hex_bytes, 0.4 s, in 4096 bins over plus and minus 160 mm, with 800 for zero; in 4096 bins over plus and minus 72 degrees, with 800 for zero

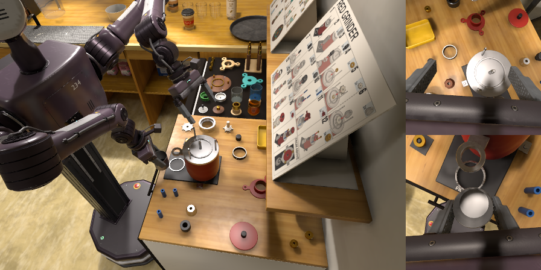R -219 762 548, 35 93 12, 35 -1 -94, 55. L -45 576 607, 47 81 -35, -59 0 -81, 110. Base. Camera 856, -6 76 65, 100 7 0

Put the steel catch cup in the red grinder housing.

9437C79B8800800800975804805804800800800000800800800
